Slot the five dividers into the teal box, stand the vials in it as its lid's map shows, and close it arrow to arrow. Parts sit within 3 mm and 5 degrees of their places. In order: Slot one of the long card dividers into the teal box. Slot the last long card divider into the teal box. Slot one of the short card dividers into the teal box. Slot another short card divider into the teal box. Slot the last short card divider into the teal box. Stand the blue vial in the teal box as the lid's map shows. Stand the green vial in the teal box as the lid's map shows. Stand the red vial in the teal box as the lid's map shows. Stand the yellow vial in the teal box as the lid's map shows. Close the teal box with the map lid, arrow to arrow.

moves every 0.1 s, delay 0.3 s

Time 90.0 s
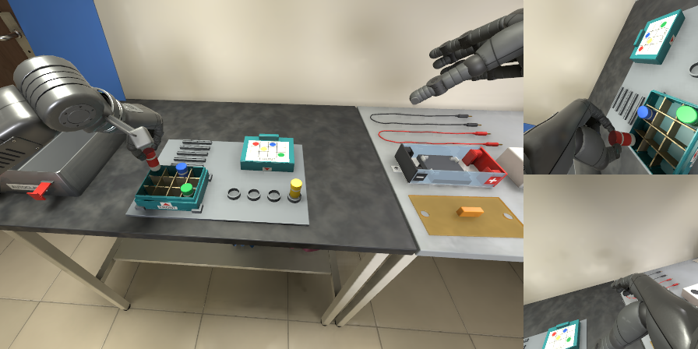C546 R557532326446567550558487580096t515488623i521606624m504606625r487607622l472604602e630544252 L438583348474595515459503409010t515471624i515436625m507455563r490458556l478458550e381560272

L499522499
L500515500
L500506500
hold
hold
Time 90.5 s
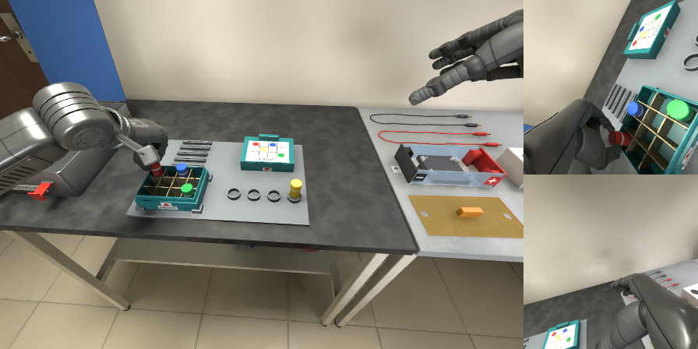C546 R558533326446567550558487580096t515488623i521606624m504606625r487607622l472604602e630544252 L438593348474596514459503409010t515471624i515436625m507455563r490458556l478458550e380563270

Lt501493498i501508498
Lt500498499i500503499
Lt500501500i500499500
Lt500501500
Lt500501500i500498500
Lt500502500i500498500
Lt500503500i500497500
Li500497500m500501502r500501502l500501501
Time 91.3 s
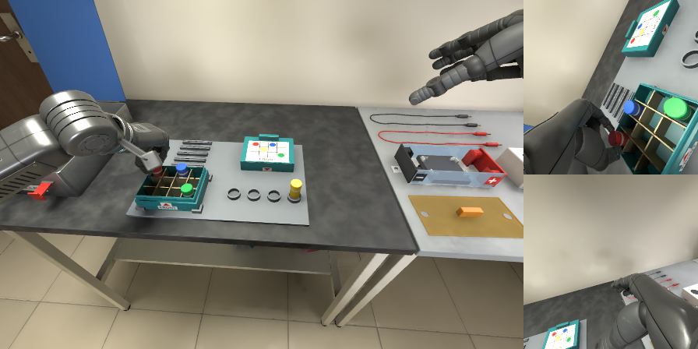C546 R557533326446567550558487580096t515488623i521606624m504606625r487607622l472604602e630544252 L438594348474596514459503409014t514473624i515434625m507455563r490458556l478458550e380563270

Lm500501506r500501504l500501503
Lt501501500i500498500m500502507r501503504l501502506
L500498499m499501507r500501506l501501504
L500493499m499500506
L501488499m500500502l500500502
L506486498500502500500m500500502r500500502
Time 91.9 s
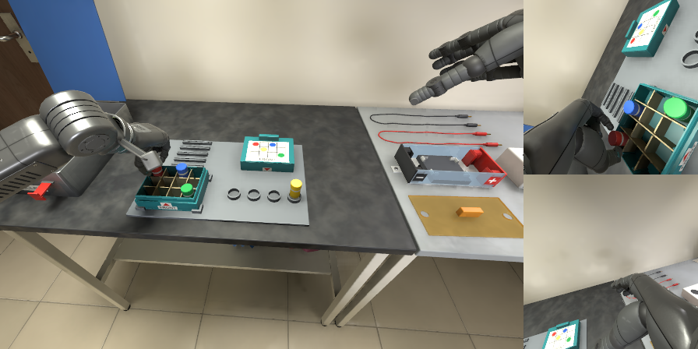C546 R557533326446567550558487580096t515488623i521606624m504606625r487607622l472604602e630544252 L438594348474596514459503409017t515476624i515430625m507457570r490460561l478460556e380563270

L515488496500504500500r500500502l500500502
L530492494500508500500m500499502r500500502
L543495492500512500500l501500501
L552497490500514500500
L556498489500515500500l500501501e523499523
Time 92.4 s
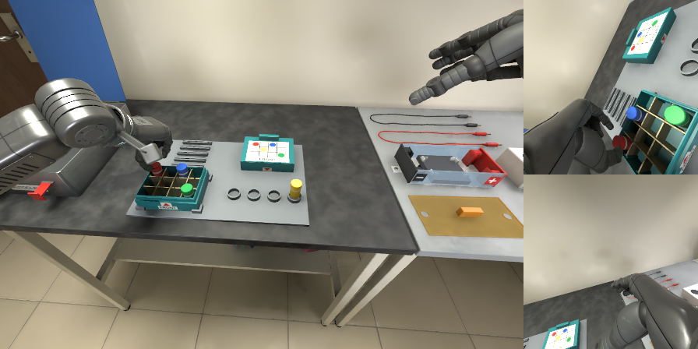C546 R557533326446567550558487580096t515488623i521606624m504606625r487607622l472604602e630544252 L443589347475596516454503411018t515476624i515429625m506457574r490460565l478460558e382562273

L557499488500515500500l500501501e525498524
L557499489500515500500
L556500489500515500500
L556498490501515500500
L556498489501516500500
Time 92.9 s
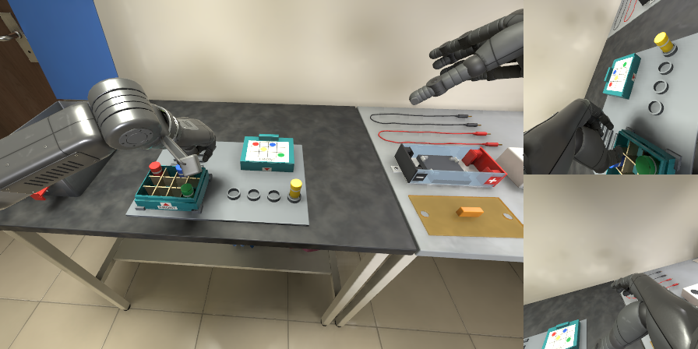C546 R557532326446567550558487580096t515488623i521606624m504606625r487607622l472604602e630544252 L470588342479596521433502425018t515476624i515429625m506456574r490460566l478461559e394562284

L556499489501516500500
L555499489500515500500e536498518
L555500489500515500500e538497516
L552499490500514499500e537498514
L548500491500513499500
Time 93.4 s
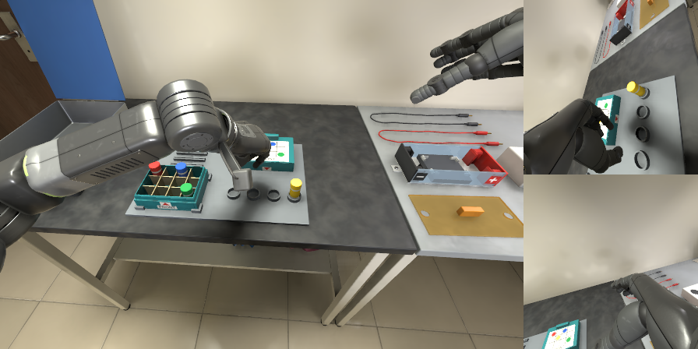C546 R557532326446567550558487580096t515488623i521606624m504606625r487607622l472604602e630544252 L498588338485595526416502445018t515476624i515429625m506456574r490460566l478461559e411562294

L535501493500510499500
L522501495501507500500
L509501497
hold
hold
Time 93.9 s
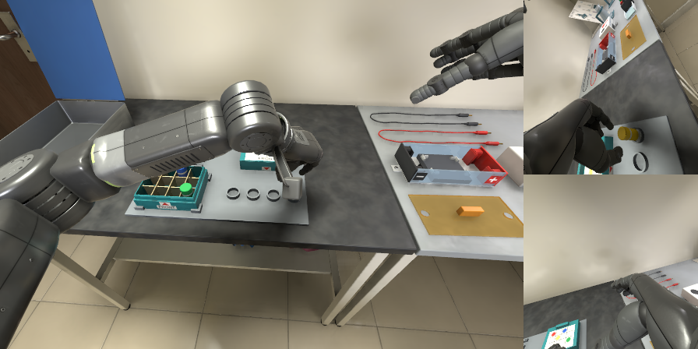C546 R557532326446567550558487580096t515488623i521606624m504606625r487607622l472604602e629544252 L519589334490595529407502463018t515476624i515429625m506456574r490460566l478461559e426562299

hold
hold
hold
L498499499
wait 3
L499504499500500499500
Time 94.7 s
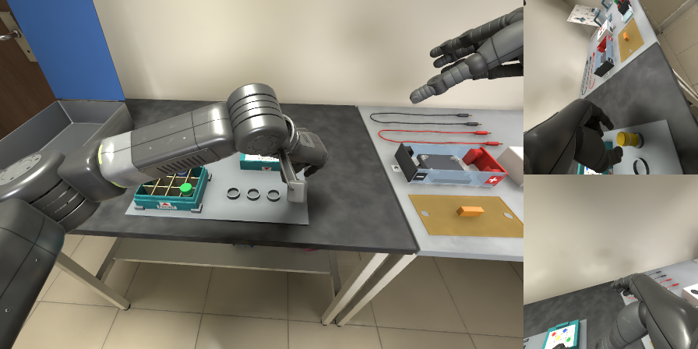C546 R557532326446567550558487580096t515488623i521606624m504606625r487607622l472604602e630544252 L519589334491595529407502463018t515476624i515429625m506456574r490460566l478461559e426562299

L499509499
L499512499
L499511499
L499507499
hold
hold
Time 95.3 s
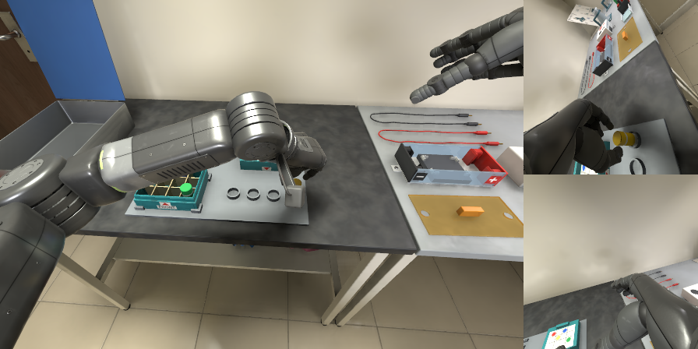C546 R557532326446567550558487580096t515488623i521606624m504606625r487607622l472604602e630544252 L519593334491595529407503463018t515476624i515429625m506456574r490460566l478461559e426565299

hold
Lt500497501i500505500
hold
Lt500496500i500505500
Lt500495500i500505500
Lt500495500i500505500
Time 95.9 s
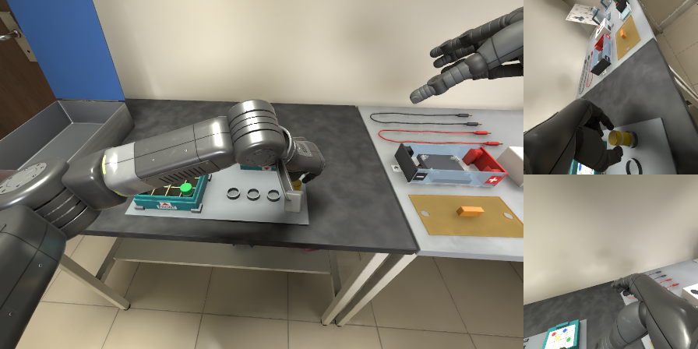C546 R557532326446567550558487580096t515488623i521606624m504606625r487607622l472604602e630544252 L519594334491595529407503463015t515474625i515433625m506456574r490460566l478461559e425565299

Lt500499499i500502499
Lt501495498i501506498m500500498r500500499l501500499
Lt501490497i502510497m500500497r500500497l501500497
L499495499t501488497i502510497m500500497
L499488499i501510497m500500497r500500497l501500497
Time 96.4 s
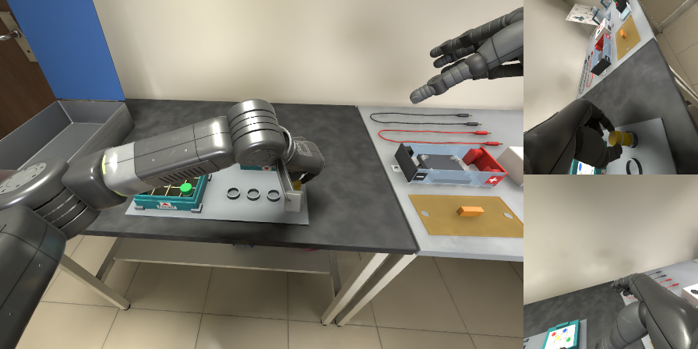C546 R557532326446567550558487580096t515488623i521606624m504606625r487607622l472604602e630544252 L519594334491595529407503463011t515472624i515436625m506456574r490460566l479461559e425565299

L496478500500499500500m500500497r500500497l501499497
L491470500500497500500m500500497
L479470501500494500500m500500497r500500497l500500498
L464478501500491500500m500500497l500500498
L450488503500487500500m500500497r500499497e464492489
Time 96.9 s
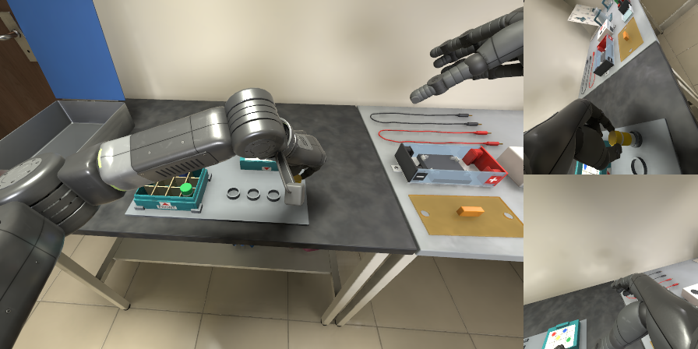C546 R557532326446567550558487580096t515488623i521606624m504606625r487607622l472604602e630544252 L518587334491595529408503461010t515471624i515437625m507456569r490460561l479460554e425562299

L442494503499485500500
L439497503499484500500m500500497r500499498l500499499
L440499503500483500500
L439500504500483500500
L440500503500484501500m500499499r500499499l500499499
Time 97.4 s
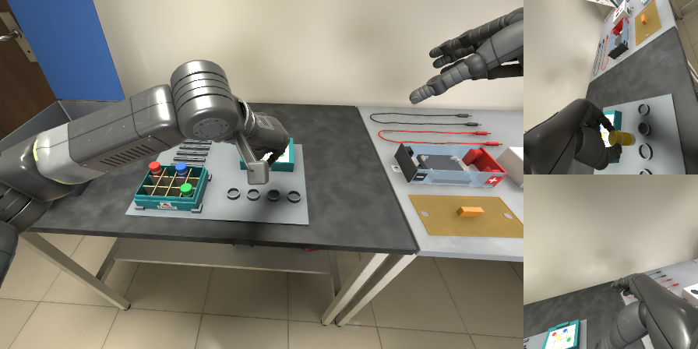C546 R557532326446567550558487580096t515488623i521606624m504606625r487607622l472604602e630544252 L495582336485595526418503443010t515471624i515437625m507456565r490459558l479460552e409559294

L438500503500484501500e464498474
L439498503500483500500e465496472
L440499504500483500500r499498499
L443499503500484500500
L453501503500488501500
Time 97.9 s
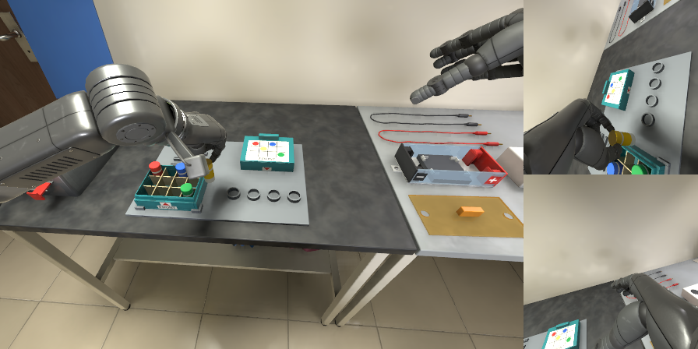C546 R558532326446567550558487580096t515488623i521606624m504606625r487607622l472604602e630544251 L465582338478595521437503422011t515471624i515437625m507455563r490458556l478459551e390559281

L467502502500491501500
L482502501
L492500500500498500500
L498499499
hold
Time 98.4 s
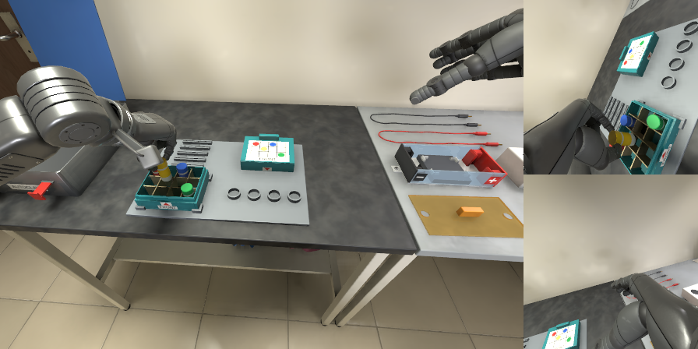C546 R558532326446567550558487580096t515488623i521606624m504606625r487607622l472604602e630544252 L445583339475595516453503412011t515471624i515437625m507455563r490457556l478458551e381559272

hold
hold
hold
L501499499
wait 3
L500504500
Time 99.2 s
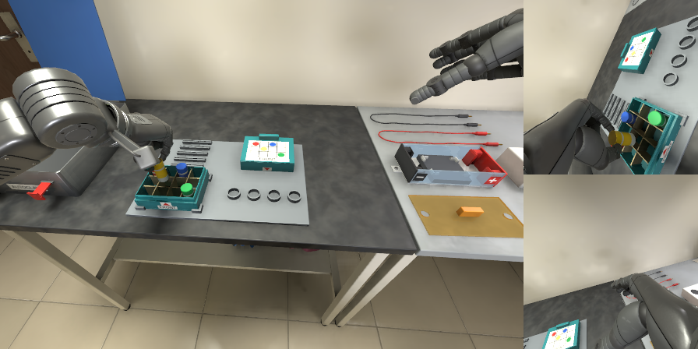C546 R557532326446567550558487580096t515488623i521606624m504606625r487607622l472604602e630544252 L445583339475595516453503412011t515471624i515437625m507455563r490457556l478458551e381559271

L500511501499500500500
L500519500
L500523500
L500521499
L499515499
hold
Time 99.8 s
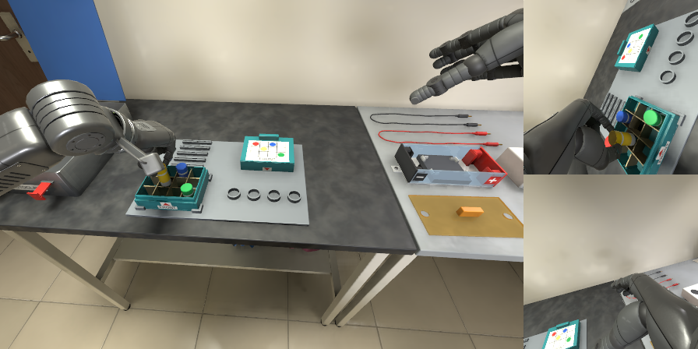C546 R557532326446567550558487580096t515488623i521606624m504606625r487607622l472604602e630544252 L445590340475595515453502412011t515471624i515437625m507455563r490457556l478458551e380562271

hold
L500499499
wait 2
Lt501494499i501505499
Lt501500500i500501500
Lt500501500i500499500
Lt500502500i500498500
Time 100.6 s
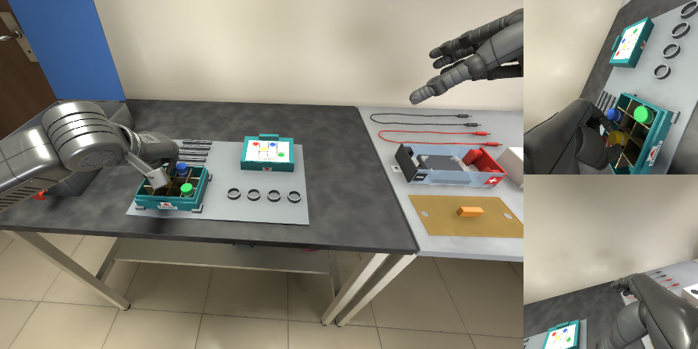C546 R557532326446567550558487580096t515488623i521606624m504606625r487607622l472604602e630544252 L445594340475595515453502412012t515472624i515436625m507455563r490457556l478458551e380564270

Lt500502500i500498500
Lt500502500i500497500
Lt500502500i500497500m500501502r500501501l500501501
Lt500502500i500497500m500501505r500501502
Lm500502507r500502506l501502505
Lm500501507r500501504l501501504
L500496499i500499500m499500506r500501507
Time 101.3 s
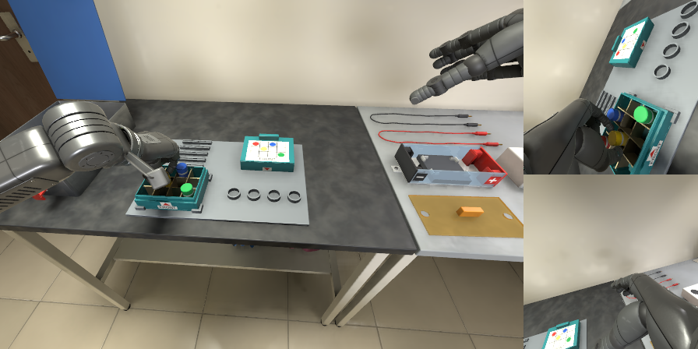C546 R557532326446567550558487580096t515488623i521606624m504606625r487607622l472604602e630544252 L445594340475595515453502412017t515476624i515431625m507456565r490458557l478459552e380564270

L500490499r500501505l500500502
L502485500500499499500r500501503
L506485503500499498500m500500501r500500502l500500502
L516487508500497496500e512494515
L528491515500495494500l501500502e521497524
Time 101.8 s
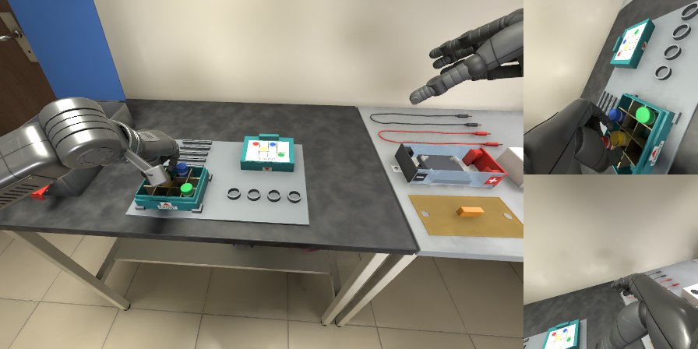C546 R557532326446567550558487580096t515488623i521606624m504606625r487607622l472604602e630544252 L445591340475596515453502412018t515476624i515429625m506457573r490460565l478461557e380563271

L540495520500492491500e529501530
L546497524500491489500
L549498525500491489500l500500501
L549499525500491489500
L548499525501491489500
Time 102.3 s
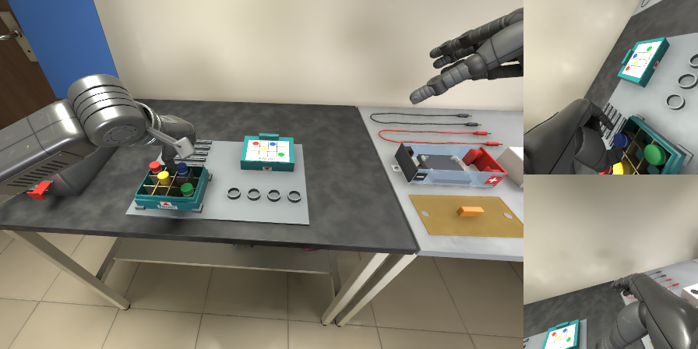C546 R557532326446567550558487580096t515488623i521606624m504606625r487607622l472604602e630544252 L460587348485598513463506407018t515476624i515429625m506457574r490460566l479461559e391562282

L548499525501490488500
L548499525501490488500e542503520
L548499525500490488500e544501518
L546498524501491489500e544501515
L544500523501492490500e543502512
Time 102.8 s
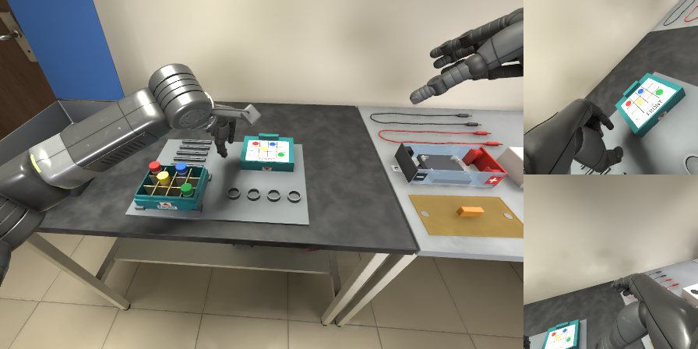C546 R557532326446567550558487580096t515488623i521606624m504606625r487607622l472604602e630544251 L487588361504599511482512402018t515476624i515429625m506457574r490460566l478461560e412565294

L535502518501493492500
L523505512501495494500
L511504505
L502502501
L500499499500500499500
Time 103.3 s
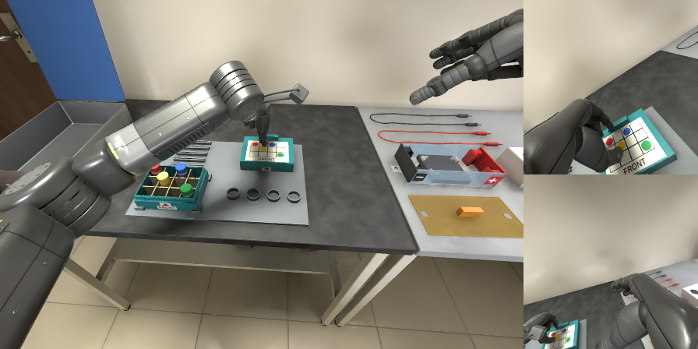C546 R557533326446567550558487580096t515488623i521606624m504606625r487607622l472604602e629544251 L505589370515598512494513401018t515476624i515429625m506457574r490460566l478461560e430566300

L499499499
hold
hold
Lt500507501i500491500m500499505r500500501
Lt499526500i500476498m499487524r499498515l501502506
